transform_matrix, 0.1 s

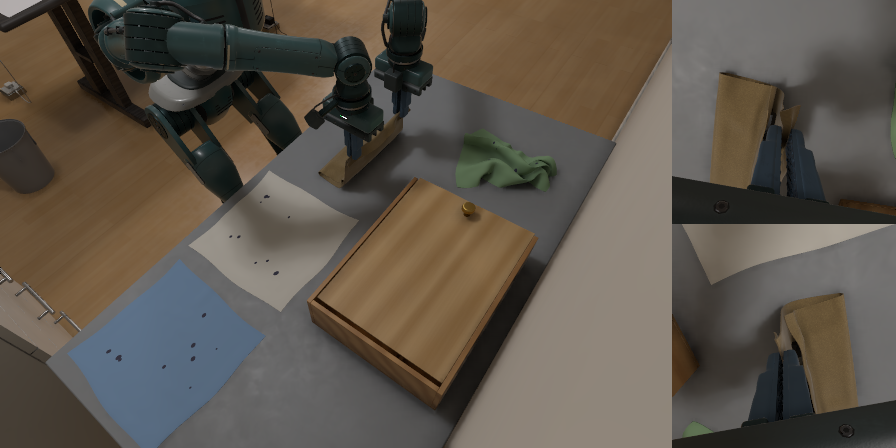R 523 -86 97, -1 1 -100, -100 3 1, 2. L 528 76 96, 0 1 -100, 100 -2 0, 7. Base. Camera 933 -595 739, -41 43 -80, 78 62 -6
right matrix: -0.030 -1.000 -0.007 0.523 -1.000 0.030 0.008 -0.086 -0.008 0.008 -1.000 0.097; gripper: 0.002
left matrix: 0.023 1.000 0.001 0.528 1.000 -0.023 0.005 0.076 0.005 0.001 -1.000 0.096; gripper: 0.007
base: 0.000 0.000 0.000

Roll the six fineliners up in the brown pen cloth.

right matrix: -0.030 -1.000 0.003 0.511 -1.000 0.030 0.002 -0.086 -0.002 -0.003 -1.000 0.095; gripper: 0.000
left matrix: 0.023 1.000 -0.001 0.516 1.000 -0.023 0.005 0.076 0.005 -0.001 -1.000 0.094; gripper: 0.008
